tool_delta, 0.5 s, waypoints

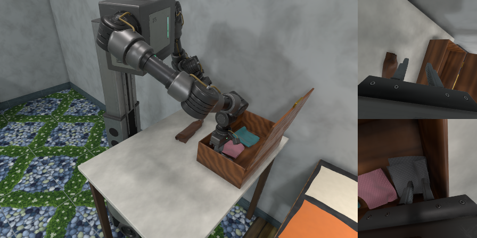R 212 751 799, -6 100 -7, -69 -9 -72, 22. L 194 641 1150, 53 84 -9, 69 -49 -54, 45. Base. Camera 822, 2 57 82, 100 -4 0

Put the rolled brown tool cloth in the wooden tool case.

R500499419510500500500 L500500500 B500500500
